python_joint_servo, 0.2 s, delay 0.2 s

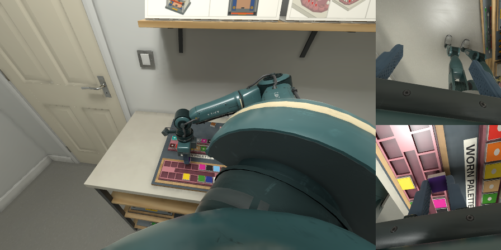R joints 57 79 -85 115 -103 72 6, 318 -359 62, -11 3 -99, 52 -85 -9, 27. L joints -5 120 15 118 121 -83 32, 347 350 357, 0 0 -100, 0 -100 0, 110. Torso joints 495. Base. Head -52 41. Camera 81 -66 590, 47 -59 -66, -78 -62 0
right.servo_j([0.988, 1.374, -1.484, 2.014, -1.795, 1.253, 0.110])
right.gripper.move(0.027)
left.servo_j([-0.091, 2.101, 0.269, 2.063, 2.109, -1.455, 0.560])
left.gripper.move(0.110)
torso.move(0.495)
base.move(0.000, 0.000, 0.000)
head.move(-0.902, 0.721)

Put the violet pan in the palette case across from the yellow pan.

right.servo_j([0.973, 1.378, -1.491, 2.045, -1.803, 1.249, 0.155])
right.gripper.move(0.000)
